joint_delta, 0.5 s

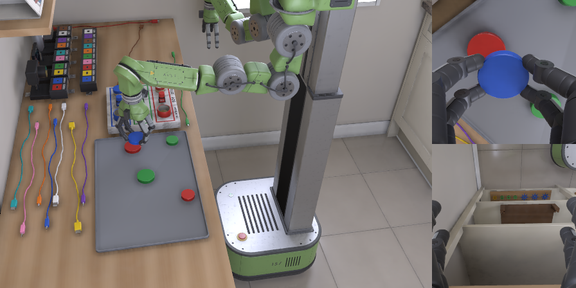R joints 73 -30 76 64 125 141 -37, 187 -542 -4, 0 0 -100, 0 100 0, 126, tips 18 -74 147, 18 74 147, -18 74 147, -18 -74 147. L joints 0 2 87 15 48 -132 16, 560 200 73, -1 1 -100, -85 53 1, 37, tips 19 25 146, 18 -27 146, -18 -28 146, -18 26 146. Torso joints 713. Base. Camera 551 1483 1157, -15 -74 -66, -98 17 3

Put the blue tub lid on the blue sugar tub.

R501500500500500500499500 L373674355448478541490486t499475490i500536484m500535485r500466485 B500500500
